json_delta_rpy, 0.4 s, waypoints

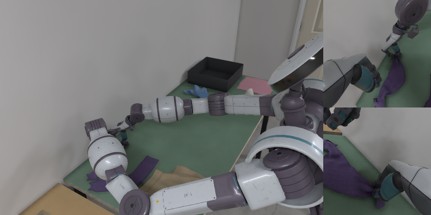R 962 -68 841, 1 0 -100, 94 35 1, 0, tips 21 43 154, 31 62 155, 5 61 154. L 907 123 955, 0 0 -100, -82 58 0, 0, tips 18 -53 152, 30 -62 154, 6 -63 154. Base. Camera 20 905 1905, 47 -71 -52, -84 -54 -2

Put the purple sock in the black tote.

{"right": {"position": {"x": -1.1, "y": -1.1, "z": 3.5}, "rotation": {"roll": 0.0, "pitch": -0.1, "yaw": 0.0}, "thumb": {"thumb_x": 5.8, "thumb_y": 39.7, "thumb_z": -17.5}, "index": {"index_x": -2.6, "index_y": -23.9, "index_z": -11.7}, "middle": {"middle_x": 2.2, "middle_y": -11.6, "middle_z": -6.7}}, "left": {"position": {"x": 0.3, "y": 0.5, "z": -0.5}, "thumb": {"thumb_x": 2.0, "thumb_y": 2.1, "thumb_z": -0.1}, "index": {"index_x": 0.1, "index_y": -0.7, "index_z": 0.1}, "middle": {"middle_x": -0.2, "middle_y": -1.0, "middle_z": 0.0}}}
